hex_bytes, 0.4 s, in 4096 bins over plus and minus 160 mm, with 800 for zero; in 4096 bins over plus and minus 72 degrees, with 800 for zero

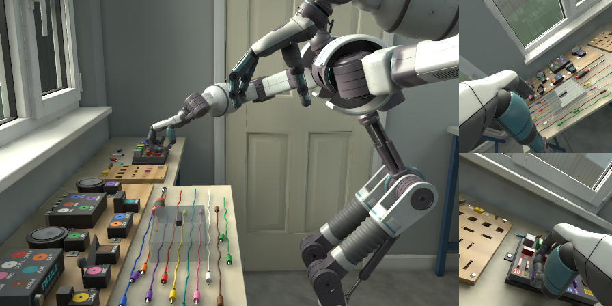R -291 447 1746, -21 97 -12, -98 -20 10, 0, tips 23 51 131, 28 64 133, 9 53 86. L 89 117 920, 0 100 0, 100 0 -1, 119, tips 22 14 152, 30 -130 154, 6 -130 154. Base. Camera 487, 0 25 97, 100 0 0

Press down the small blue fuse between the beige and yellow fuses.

82A8366D8800800800FFF8008008008008008008018117BF800800800800800800000800800800800800800800800800804802800
